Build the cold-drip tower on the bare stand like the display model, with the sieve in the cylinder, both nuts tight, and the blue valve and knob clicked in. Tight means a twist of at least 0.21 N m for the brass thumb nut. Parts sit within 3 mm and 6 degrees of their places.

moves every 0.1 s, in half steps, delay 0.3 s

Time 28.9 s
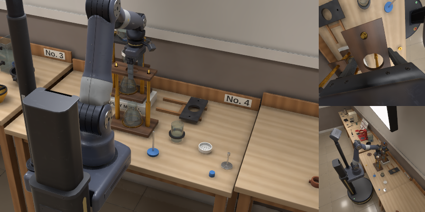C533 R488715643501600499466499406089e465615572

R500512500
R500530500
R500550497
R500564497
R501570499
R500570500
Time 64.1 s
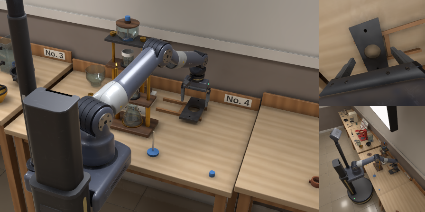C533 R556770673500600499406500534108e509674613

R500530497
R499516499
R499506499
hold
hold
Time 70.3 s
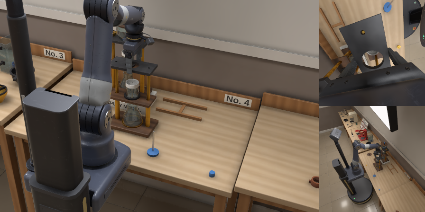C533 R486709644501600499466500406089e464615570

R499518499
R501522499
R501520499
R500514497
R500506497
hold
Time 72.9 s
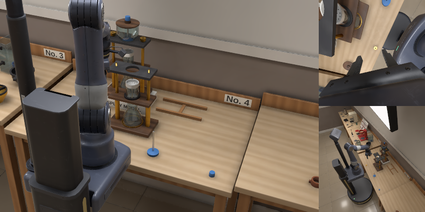C533 R454718616501600499533499406056e456611546

R462622486501456501500
R466618490500464500500
R471614492500476500500
R478596494501488501500
R486568497501494501500
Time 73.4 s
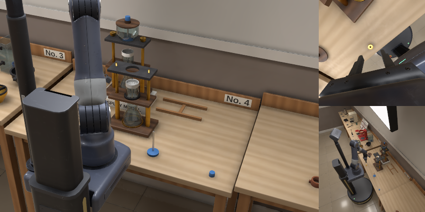C533 R442750610501600500572499431052e451614569

R494542500
R500520500500498500500
R501508499
hold
hold
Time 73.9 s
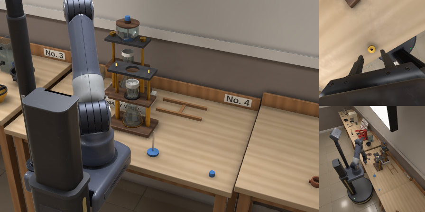C533 R437770609501600500578499438052e441627594

hold
R501510499501500501500
R501522499
R501538499
R500548500
R500542500
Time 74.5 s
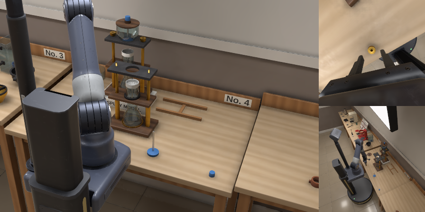C533 R437772609500600500579500438052e440629597

R501528499
R501516499
R501508499
hold
hold
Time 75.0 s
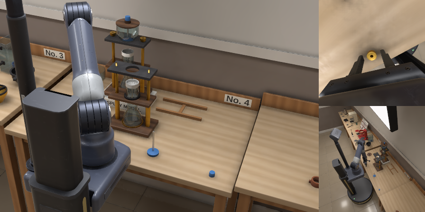C533 R437782609500600500579500438052e438638607

hold
R501498499501502501460
R501500499501502501460
R501500499500500500460
R501500499500500500460
hold
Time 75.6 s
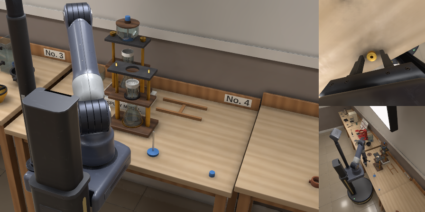C533 R437782609500600500578501438044e437639608

R501498499
R501492499
R501478499
R504456502
R511428503500502500500
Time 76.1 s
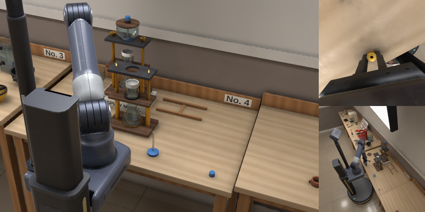C533 R437782609500600500578501438027e437639608

R521406508
R532392511
R541386514499498501500
R545388516
R548390519499496499500
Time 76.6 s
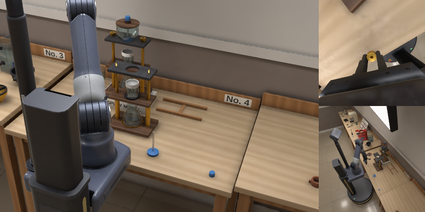C533 R440765611500600501578501437027e443626594

R552392520
R556394522
R559396525500498500500
R563400526
R567404528
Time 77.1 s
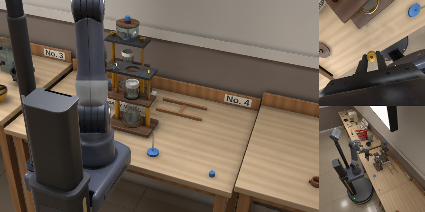C533 R453735615500600500579500439027e455613563

R571410529
R578412531499502499500
R584420534499504499500
R589432537501506499500
R594448538501508499500
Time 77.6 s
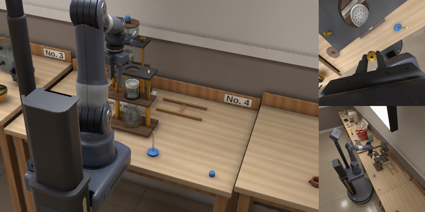C533 R470709623499600500579500439027e457611549

R592468537500510500500
R575490534500512500500
R552508526501510499500
R529512514500506497500
R514510506
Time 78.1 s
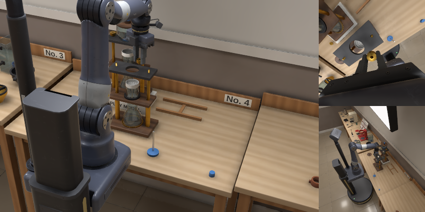C533 R494695633499600500574501433027e461612557

hold
hold
hold
hold
hold
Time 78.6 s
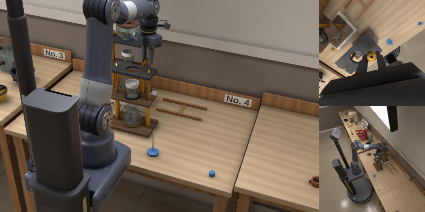C533 R500697636500600500572500430027e465613563

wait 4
R508510506
R514524512
R511536509
R504540504
R500536500
R500528497500504500500
R501514499500530500500
